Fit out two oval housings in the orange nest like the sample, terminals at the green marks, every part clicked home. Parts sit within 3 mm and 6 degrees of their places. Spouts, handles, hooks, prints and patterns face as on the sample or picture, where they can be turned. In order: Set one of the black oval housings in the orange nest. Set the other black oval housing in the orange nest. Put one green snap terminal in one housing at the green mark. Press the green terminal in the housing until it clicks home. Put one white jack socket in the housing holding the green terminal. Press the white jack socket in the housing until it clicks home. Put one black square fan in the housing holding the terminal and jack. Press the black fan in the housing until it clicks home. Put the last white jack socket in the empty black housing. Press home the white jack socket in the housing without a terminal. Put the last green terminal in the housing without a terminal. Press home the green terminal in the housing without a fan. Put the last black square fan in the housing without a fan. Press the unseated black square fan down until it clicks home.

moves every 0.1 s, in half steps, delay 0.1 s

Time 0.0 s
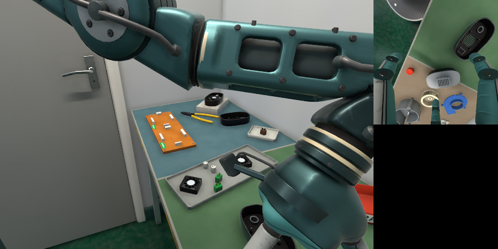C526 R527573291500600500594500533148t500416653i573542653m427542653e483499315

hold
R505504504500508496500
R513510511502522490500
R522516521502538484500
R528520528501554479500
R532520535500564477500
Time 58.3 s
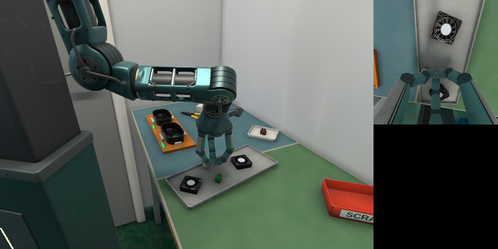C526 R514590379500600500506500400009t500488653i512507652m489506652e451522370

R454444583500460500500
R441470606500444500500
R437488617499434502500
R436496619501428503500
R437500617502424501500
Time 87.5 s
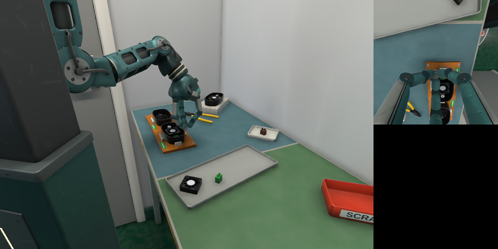C526 R495579416501600499401501514009t500488652i511506652m488507652e437522367

R449502618501432503500
R451500618501432503500
R451502618502434501500
R449504618502436501500
R449504618502440501500
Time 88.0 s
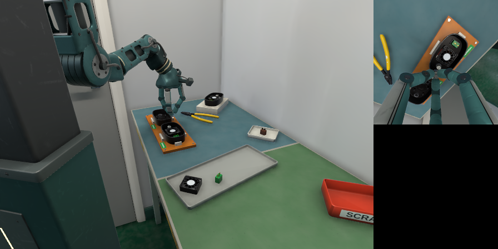C526 R482579446501600499410500456009t500488652i511506652m488507652e442522377

R452506616502446501500
R453508613501452503500
R460516596501464503500
R467522577502474501500
R481528544502486501500
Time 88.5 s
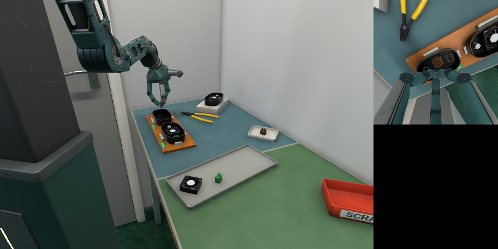C526 R469581474501600499439499421009t500488652i511506652m488507652e445519397

R494526517
R499518502
hold
hold
Ri493495496m508494495
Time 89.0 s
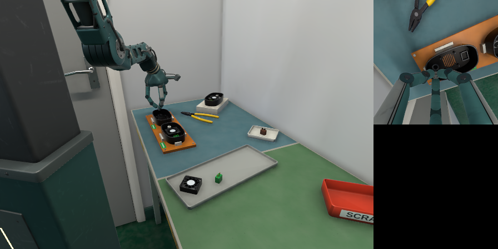C526 R467586480500600499444500417009t500488652i511506652m488507652e445517402

Ri493495496m508494495
Ri493495496m508494496
Ri493495496m508494496
Ri493495496m508494496
Ri493495496m508494495
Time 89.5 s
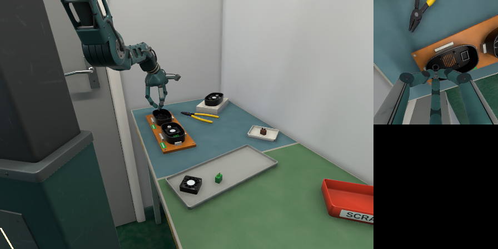C526 R467586480500600499444500417009t500488652i511506652m488507652e445517402

Ri493494496m508494495
R500502500i493494496m508494495
R500510500i493494496m508494495
R501520498i493494496m508494495
R501524498i493494496m507494496
